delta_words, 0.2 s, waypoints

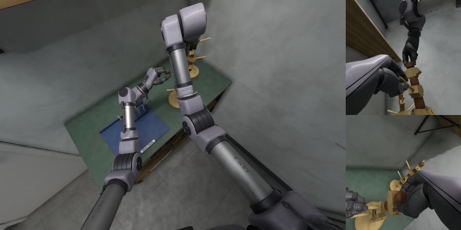R 55 377 505, 0 100 1, 10 -1 99, 23, tips 14 28 123, 22 67 125, 5 63 125, -12 43 56, -28 40 50. L -24 458 465, 85 28 44, -8 90 -43, 0, tips 15 -41 123, 21 -57 125, 5 -49 125, -12 -43 56, -28 -40 51. Base. Camera 753, 0 90 44, 100 0 0

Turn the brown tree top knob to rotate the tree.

R left 2 down 11 near 3 tipnear 1 close 15t506529489i499483495m500486494r500500500l500500500 L down 1 near 2 tipaway 0 open 1t501496499i500504500m500501500r500501501l500500500 B500500500
